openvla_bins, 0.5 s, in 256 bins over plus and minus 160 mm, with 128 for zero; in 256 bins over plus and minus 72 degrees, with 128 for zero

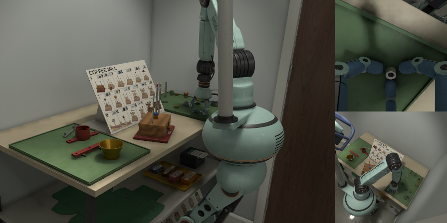R 179 11 1742, -6 95 32, -65 21 -74, 30, tips 0 -23 132, 20 11 132, -20 11 133. Base. Camera 563, 6 -95 -32

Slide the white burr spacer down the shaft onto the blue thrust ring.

128 128 128 128 128 128 35 128 133 128 125 126 128 132 126 128 128 128 128
